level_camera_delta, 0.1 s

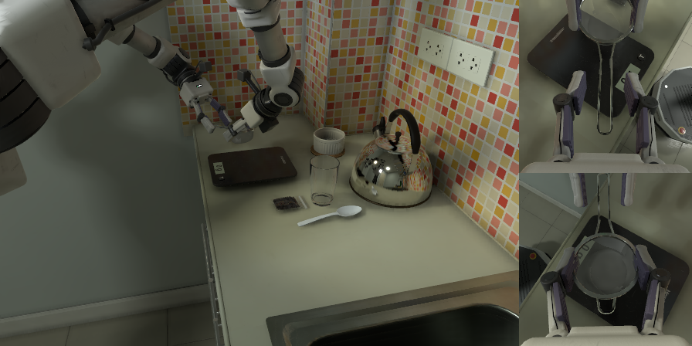R -59 417 902, -50 70 51, 71 0 70, 63. L -119 421 962, 55 60 -58, -72 -1 -69, 45. Camera 537, -1 51 86, 100 2 0

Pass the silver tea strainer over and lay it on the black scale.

R500500500500500500490 L502501499500500500500
